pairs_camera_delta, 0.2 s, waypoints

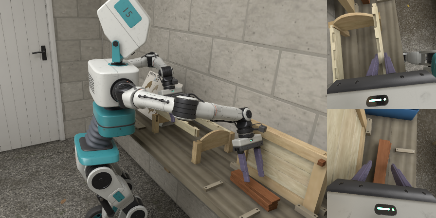R 377 280 1133, 18 98 -3, -87 14 -48, 74. L 64 57 1460, 19 98 2, -84 17 -52, 20. Base. Camera 731, 4 -93 -36

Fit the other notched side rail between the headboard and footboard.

R: position x=+0 y=+0 z=+0 rotation rx=+0.1 ry=-0.4 rz=-0.2 | L: position x=-1 y=+24 z=+9 rotation rx=-0.3 ry=+0.2 rz=+0.1 grip=-20 | base forward=+0 left=+0 turn_left=+0.0
